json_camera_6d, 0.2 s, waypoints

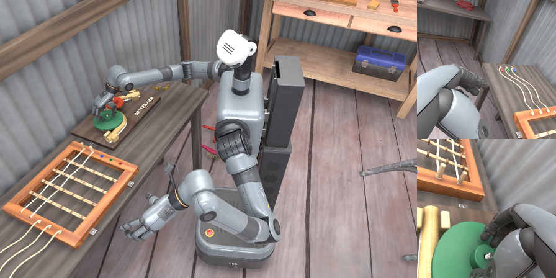R -491 -111 1487, 0 69 72, -88 34 -32, 44, tips 17 16 123, 26 77 125, 6 77 124, -13 40 66. L -208 216 901, -67 13 73, 44 -73 53, 96, tips 17 13 122, 29 -106 123, 6 -107 125, -18 -107 121. Base. Camera 1077, 1 -69 -72
{"right": {"position": [-0.491, -0.111, 1.487], "rotation": [0.471, 0.635, -0.613, -0.882, 0.343, -0.323], "gripper": 0.044, "thumb": [0.017, 0.016, 0.123], "index": [0.026, 0.077, 0.125], "middle": [0.006, 0.077, 0.124], "ring": [-0.013, 0.040, 0.066]}, "left": {"position": [-0.208, 0.216, 0.901], "rotation": [-0.604, -0.674, -0.426, 0.438, -0.727, 0.529], "gripper": 0.096, "thumb": [0.017, 0.013, 0.122], "index": [0.029, -0.106, 0.123], "middle": [0.006, -0.107, 0.125], "ring": [-0.018, -0.107, 0.121]}, "base": [0.000, 0.000, 0.000]}

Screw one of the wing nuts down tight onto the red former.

{"right": {"position": [-0.490, -0.134, 1.465], "rotation": [0.479, 0.635, -0.607, -0.878, 0.340, -0.337], "gripper": 0.044, "thumb": [0.017, 0.016, 0.123], "index": [0.027, 0.076, 0.124], "middle": [0.006, 0.077, 0.125], "ring": [-0.013, 0.041, 0.066]}, "left": {"position": [-0.208, 0.216, 0.901], "rotation": [-0.604, -0.674, -0.426, 0.438, -0.727, 0.529], "gripper": 0.096, "thumb": [0.017, 0.013, 0.122], "index": [0.029, -0.106, 0.124], "middle": [0.006, -0.107, 0.125], "ring": [-0.018, -0.107, 0.121]}, "base": [0.000, 0.000, 0.000]}
